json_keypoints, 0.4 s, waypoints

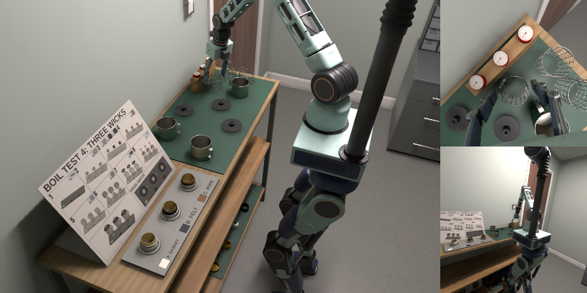R 550 -292 73, 17 -9 -98, -49 -87 -1, 88. Base. Camera -32 1083 1004, 28 -69 -67, -93 -38 0
{"arm": {"points": [529.9, -281.8, 191.2, 577.0, -244.9, 74.0, 523.8, -339.2, 72.9]}, "base": [0.0, 0.0, 0.000]}

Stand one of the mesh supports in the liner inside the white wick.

{"arm": {"points": [529.4, -282.3, 185.4, 570.3, -256.2, 68.2, 530.4, -328.1, 67.1]}, "base": [0.0, 0.1, 0.000]}
